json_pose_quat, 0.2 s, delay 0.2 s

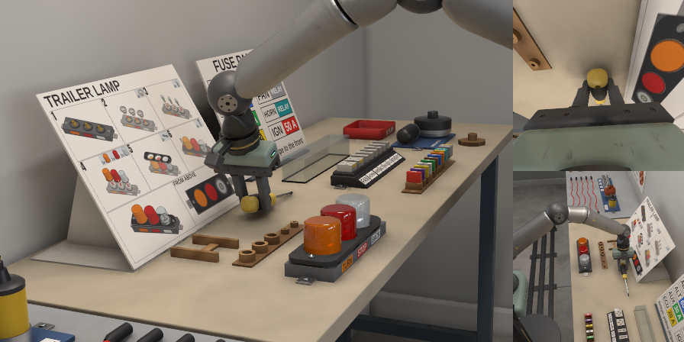R 117 -635 28, -35 0 -94, 1 -100 0, 32. Camera 1404 18 425, -87 -44 -23, -44 90 -4
{"arm": {"position": [0.117, -0.635, 0.028], "rotation": [0.001, 0.984, 0.003, -0.180], "gripper": 0.032}}

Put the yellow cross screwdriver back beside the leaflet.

{"arm": {"position": [0.119, -0.635, 0.019], "rotation": [0.002, 0.984, 0.003, -0.179], "gripper": 0.023}}
